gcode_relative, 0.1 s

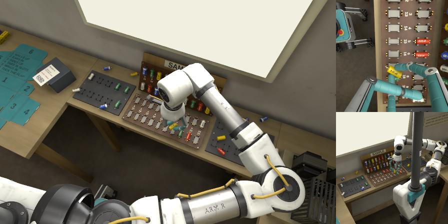R 444 -243 61, 3 4 -100, 77 -63 0, 40, tips 0 53 154, 12 6 199, -12 5 200. Base. Camera 95 -334 873, 45 13 -88, 24 -97 -2

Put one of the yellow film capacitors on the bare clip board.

G91 G1 X-4.6 Y-22.4 Z-3.0 A-0.1 B-0.4 C6.8 S25.5
